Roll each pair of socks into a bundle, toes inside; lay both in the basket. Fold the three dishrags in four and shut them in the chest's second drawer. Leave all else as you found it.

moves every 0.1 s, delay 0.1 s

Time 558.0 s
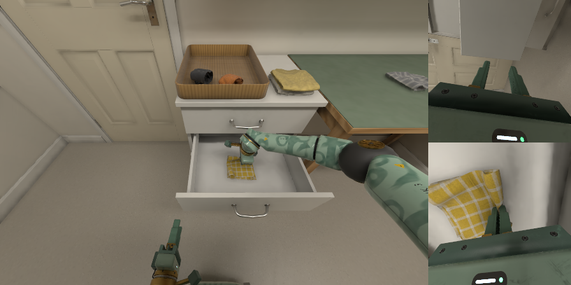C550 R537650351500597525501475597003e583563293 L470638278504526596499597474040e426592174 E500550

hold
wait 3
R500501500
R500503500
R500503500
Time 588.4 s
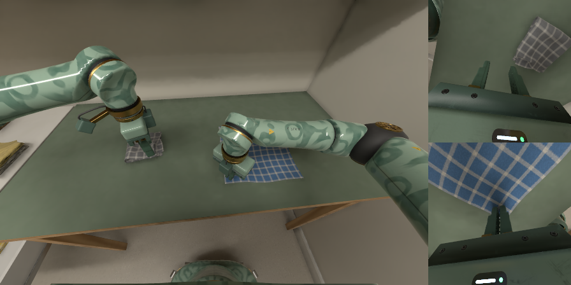C550 R514610308500600501576500436004e586556299 L453582317500600500458500591040e387533286 E500550

R500488499
R502488500500501500506 L502500500
R512488507500505500500 L510502503500502500500
R522488514499510500506 L520504507500504500503
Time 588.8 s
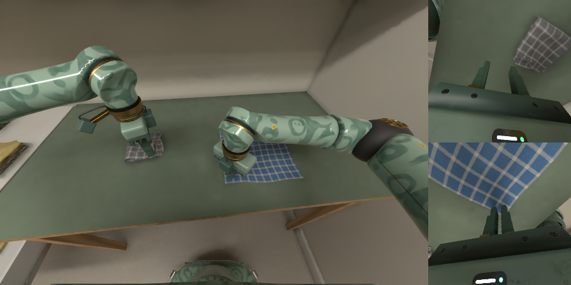C550 R515606308500600500576500435010e586554300 L453582317500600500458500591040e387533286 E500550

R529489517499513500500 L526505510500505500500
R529489517500513500505 L526506510500505500500
R528489517500513499500 L525506509500505500500
R528489517500513499506 L526506509500505500503
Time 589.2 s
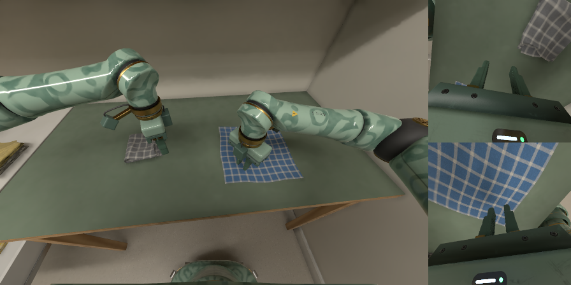C550 R526601315500600500563500422019e595551297 L463585321500600500465500594043e395534292 E500550

R529489517500513500500 L526506510500504499500
R529489516500513500505 L525506509500504499500
R528489517500512500500 L525505509500505500500
R528490517500512500503 L526505509501505500500
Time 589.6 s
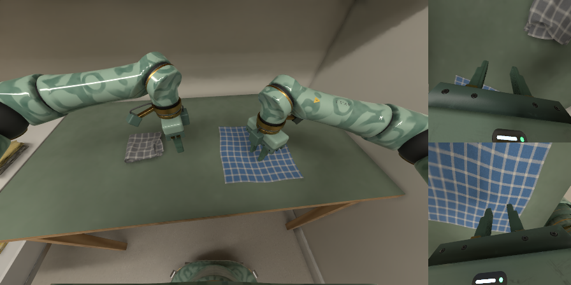C550 R539596322500600499547500412030e603548293 L474587325500600499471501596046e405535298 E500550

R526494515500511500500 L528506509501505500500
R523499513500510499504 L530507508500504499500
R522503513500509499500 L532507507500504499500
R522504513500509500504 L532507507501505500500
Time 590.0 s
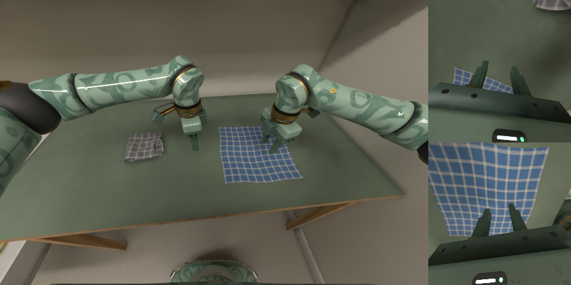C550 R549595328500600499533499406037e609546289 L486590329500600499477501597046e416536303 E500550

R522503513500508500500 L532507507501505500500
R522503513500508500503 L532507507500505499500
R521503513501508499500 L532507506500505499500
R522503513501509499504 L531507506501505500500
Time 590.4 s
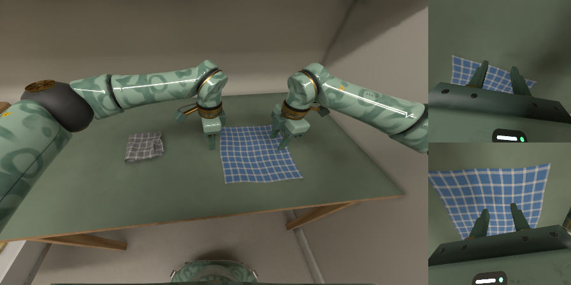C550 R559596334500600499521499402044e612546286 L500593332500600499485501599046e430537306 E500550

R522503513500509500500 L531507507501504500500
R520504512500508500500 L530508507500504500500
R513508507500505500500 L519510504500503499500
R505512502 L507512501e506512499
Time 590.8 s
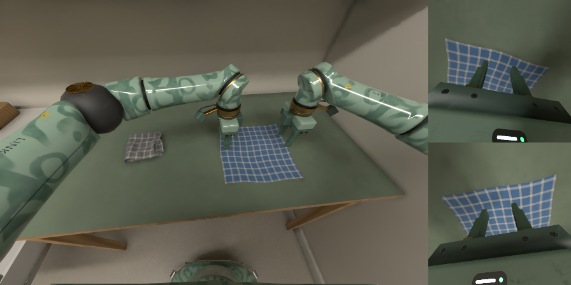C550 R567598339500600499509499400048e614546285 L512597335499600499491501600046e444538306 E500550

R500514499 L499513500
R499513500 L499513499
R500508500 L500508499
R499502499
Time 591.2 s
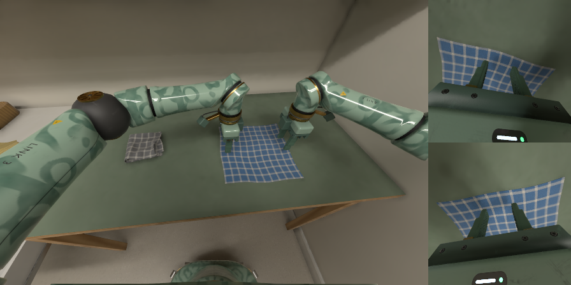C550 R568604339500600499509499400048e614549284 L513602335500600499492501600046e446543306 E500550

hold
hold
R498502500501500500500 L501503501
R495505500 L502506502
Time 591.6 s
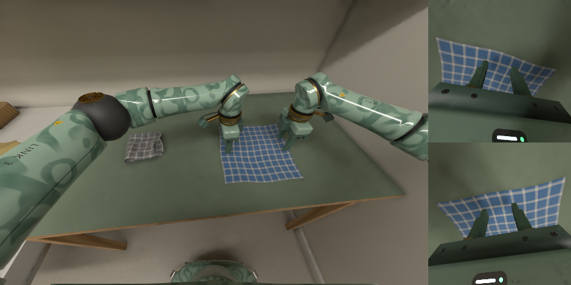C550 R568604339500600499509499400048e614549284 L513602335500600500492500600046e446543306 E500550

R494506500 L502508502
R494506500 L502508502501500501500
R496505499 L501507501
R499505499 L501505500
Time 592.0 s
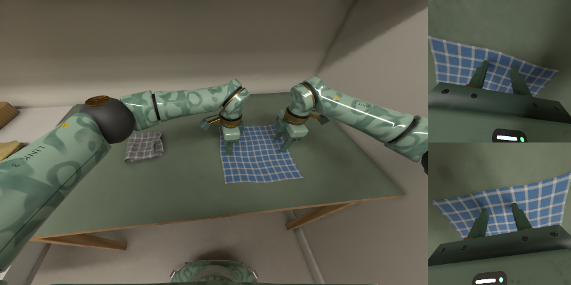C550 R565607339500600500509500400048e613551285 L514606336500600500492500600046e448545306 E500550

R500504500501500500500 L500504499
R500504500 L500504499
hold
R500501499
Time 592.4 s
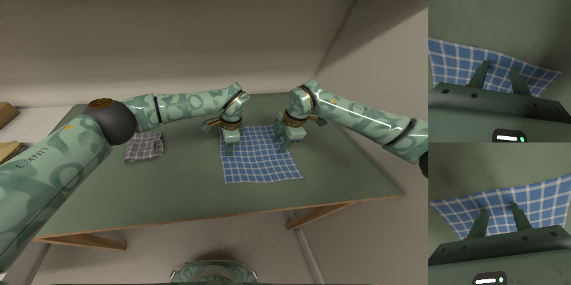C550 R565609339500600500509500400048e612552284 L514608336499600500492500600046e448546305 E500550

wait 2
L500500500
R500501500 L500501500
R500502500 L500502499
R500503499 L500502499
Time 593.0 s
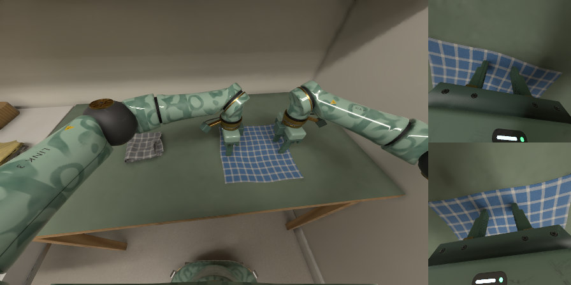C550 R566610339500600500509500400048e612552284 L514608336499600500492500600046e448546305 E500550

R499503499 L499502499
R500504499 L499503499
R500505499
R500504499
hold
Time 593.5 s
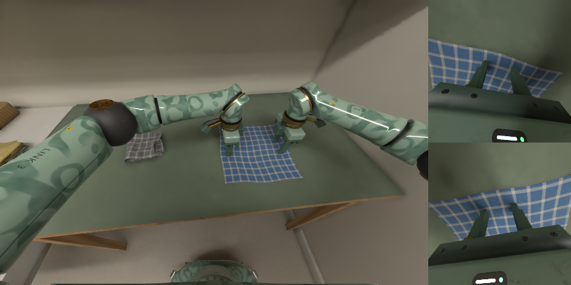C550 R566610340500600500509500400048e612553285 L514609336500600501492499600046e448547306 E500550

hold
R500503499
hold
R500503499500500500495 L500502499499500500497
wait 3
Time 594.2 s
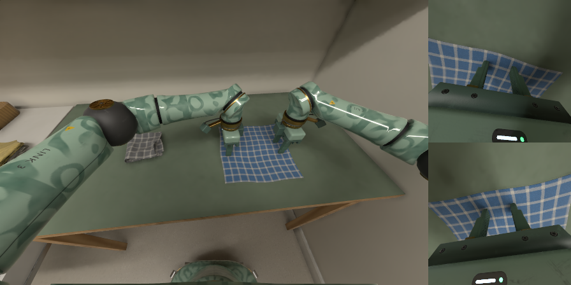C550 R566610339500600500509500400044e612553285 L514609336500600501492499600044e448547306 E500550

R500503500500500500495 L500503499499500500494
hold
R500503500500500500494 L500502499499500500496
hold
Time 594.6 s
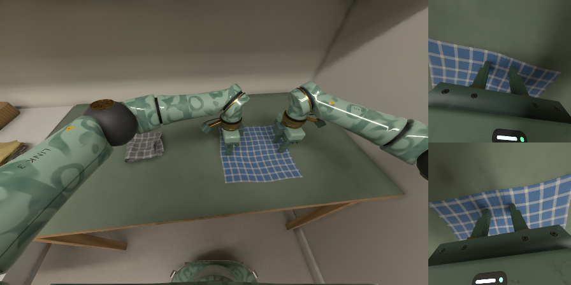C550 R566610339501600500509500400035e612553285 L514609337499600501492499600035e449547306 E500550

R500503500500500501495 L500503499499500500495
hold
R500503500500500500495 L500503498499500500495
hold
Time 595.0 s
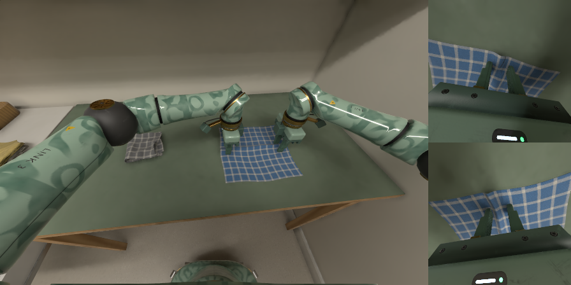C550 R566610339500600500509500400026e612553285 L514609337499600501492499600027e449546306 E500550

R500504500500500500494 L500502498499500500494
hold
R500503499500500500495 L500503499499500500496
hold
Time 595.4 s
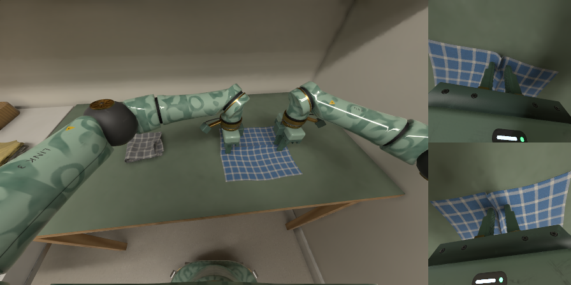C550 R565610340500600500508500400017e612553285 L514609336499600501492499600018e449546306 E500550

R500503500500500500495 L500503499499500499494
hold
R500504500500500500496 L500503499500499500497
hold
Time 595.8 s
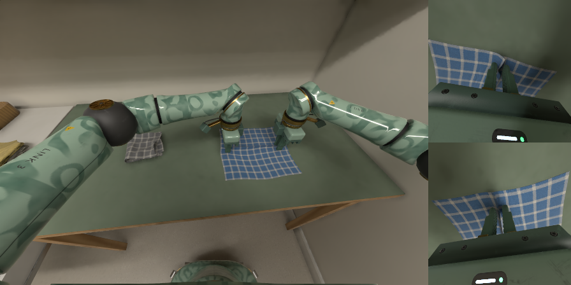C550 R565610340500600500509500400009e612553285 L514609337500600501492499600010e448547306 E500550

R500503499 L500503499499500500497
hold
R500504499500500500497
R500504499500500500504
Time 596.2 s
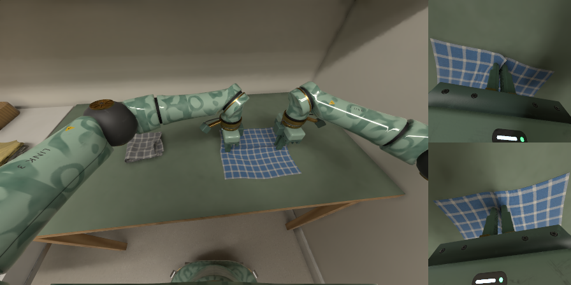C550 R565610340500600501509501400004e612553285 L514609336500600500491500600005e448547306 E500550

R500504499499500500490
L500502499
hold
L500503499
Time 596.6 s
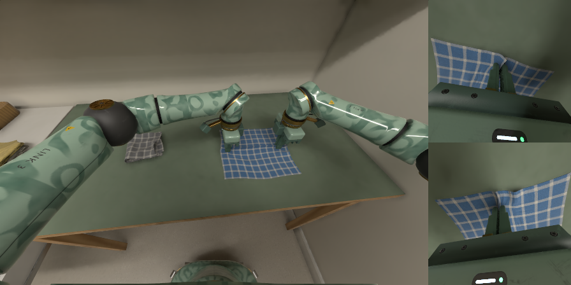C550 R565610340501600500508500400002e612553285 L514609336500600500491500600005e449547306 E500550

R500503498
hold
R500504498
hold
hold
hold
hold
hold
L500502499
hold
L500503499
R500503498
hold
R500504498
hold
L500502499
hold
L500503499
hold
hold
hold
hold
hold
hold
hold
L500502499
R500503498
L500503499
R500504498
hold
hold
hold
hold
hold
hold
L500502499
hold
L500503499
R500503498
hold
R500504498
hold
L500502499
hold
L500503499
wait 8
R500503498 L500502499
hold
R500502498 L500501499
R500501498 L500500499
R500500498 L500499499
R500498498 L500497499500500500495
R501496499 L500495500
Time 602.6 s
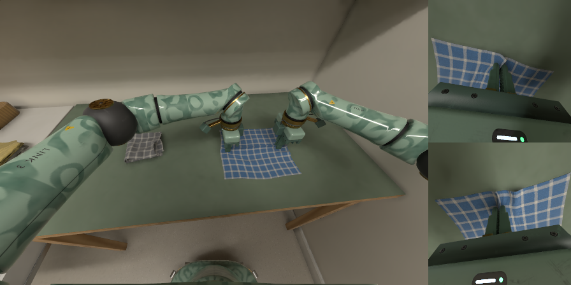C550 R565610339500600500509500400002e612553285 L514608336500600500491500600005e448546305 E500550

R501495500 L499495500
R500494500 L499494500
R500490499 L500490499
R500486498 L500487498
